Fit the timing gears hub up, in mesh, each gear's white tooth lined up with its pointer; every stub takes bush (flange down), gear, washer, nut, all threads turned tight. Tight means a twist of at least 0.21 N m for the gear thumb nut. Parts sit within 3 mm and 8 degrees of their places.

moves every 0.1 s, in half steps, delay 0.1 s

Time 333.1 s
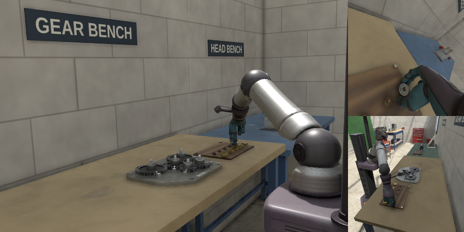C508 R569591660500600500503500600036t515521624i524571625m506573625r490540566l479540559e568517546

Ri500496500m500496500
Rt500504500i500496500m500496500
Rt500499500i500501500m500496500
Rm500496500
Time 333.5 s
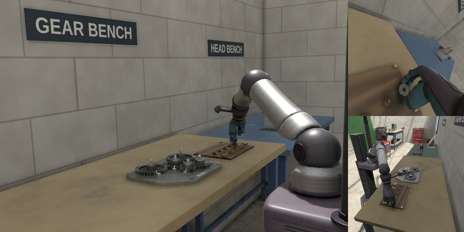C508 R569591660500600500503500600030t515523624i524568625m506568625r490540566l479540559e568517546

Rt500505500i500498500m501500500
Rt501510498i500495499m500498499r500500497l500500498
R500490496t500506499i500496499m500499499
R497474494t500505499m500497499r500500497l500500497
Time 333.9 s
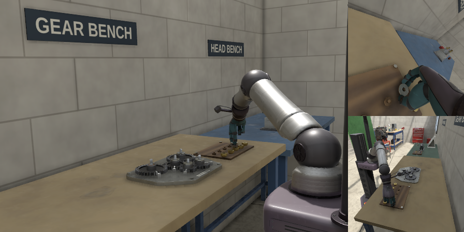C508 R569591660500600500503500600029t515524625i524568625m506568625r490540565l479540559e568517546

R483458480500496500500r500500497
R462452456500494500500t501506499r500500497l501501498
R439456431500488500500m500498499l501501498
R421466411500480500500
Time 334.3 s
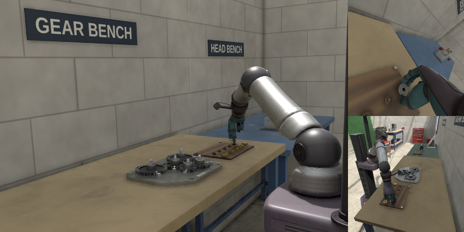C508 R567586657500600500502500600028t515524624i524567625m506567625r490540561l479540555e567512543

R411474400500472500500r500501498l500500498
R409480394500468498500
R406482392500466500500
R406484392500466500500
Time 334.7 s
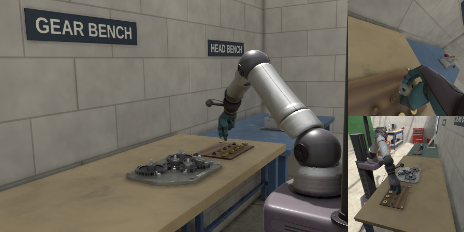C508 R553581642500600501488499599028t515524624i524567625m506567625r490540559l479541553e563499531

R407484394498464500500r500502499
R407484394498464500500
R407482394498464500500
R407482394500466500500
